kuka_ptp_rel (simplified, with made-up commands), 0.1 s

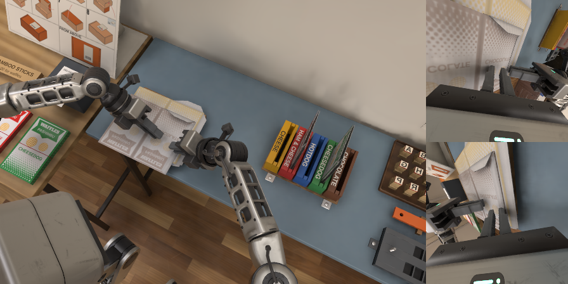R joints 87 18 -92 76 -52 54 -149, 477 90 42, -15 74 -65, 15 -64 -76, 9. L joints 78 60 -77 102 112 -61 47, 474 160 44, 15 -66 -74, 15 -72 67, 12. Torso joints 197. Base. Camera 253 -224 906, 32 26 -91, 63 -77 0

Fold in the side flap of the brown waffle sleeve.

R: PTP_REL {A1 -0.02, A2 0.00, A3 -0.12, A4 -0.04, A5 0.11, A6 -0.08, A7 -0.13}
R: GRIP(12.2)
L: PTP_REL {A1 0.30, A2 1.29, A3 0.69, A4 0.47, A5 0.83, A6 -1.14, A7 -0.70}
L: GRIP(32.3)
